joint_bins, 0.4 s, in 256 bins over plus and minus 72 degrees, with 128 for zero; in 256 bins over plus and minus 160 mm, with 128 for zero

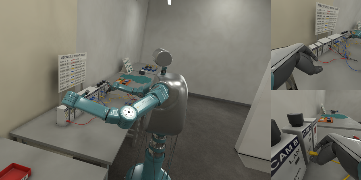R joints 44 23 -17 67 -17 -71 119, 668 -449 48, 66 -5 -75, -7 -100 0, 10, tips 15 30 124, 15 66 125, 7 44 65. L joints 61 64 -33 66 116 -83 -10, 515 401 232, -23 -63 -74, -94 34 0, 12, tips 15 -28 125, 15 -66 125, 6 -43 74. Torso joints 299. Base. Camera 53 1210 694, 16 -94 -31, -97 -22 14

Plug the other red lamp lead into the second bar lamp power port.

126 129 129 133 129 125 126 31 128 128 128 128 127 128 127 128 131 128 128 128 128 128 128 128 33 128 128 128 128 128 128 128 128 128 128 128 128 128
